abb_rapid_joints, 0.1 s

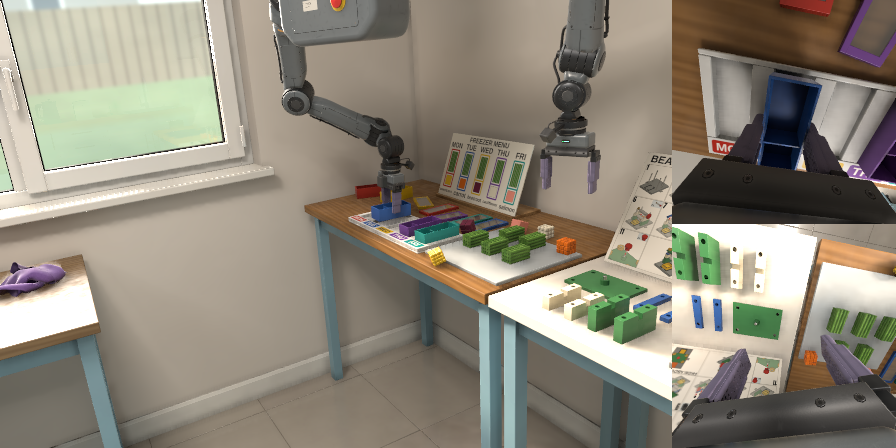R joints 0 101 -72 115 -19 -13 98, 133 -525 1041, 0 0 -100, 0 100 0, 94. L joints 13 23 -57 76 -46 -59 -103, 304 137 859, -1 6 -100, -35 -94 -5, 51. Torso joints 719. Base. Camera -1149 -1015 1400, 68 67 -30, 68 -73 -9
T_ROB_R: MoveAbsJ [0.0,100.6,-71.6,114.9,-18.6,-13.0,97.8], vmax, fine, tool0;
T_ROB_R: g_MoveTo 94.0;
T_ROB_L: MoveAbsJ [13.4,23.1,-57.0,75.9,-46.4,-58.5,-103.0], vmax, fine, tool0;
T_ROB_L: g_MoveTo 51.4;
Set_torso [718.8];
Set_base [0.0,0.0,0.0];

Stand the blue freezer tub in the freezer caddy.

T_ROB_L: MoveAbsJ [13.6,22.8,-57.6,74.8,-45.2,-57.8,-103.4], vmax, fine, tool0;
T_ROB_L: g_MoveTo 46.5;
Set_base [-0.3,-0.1,0.0];
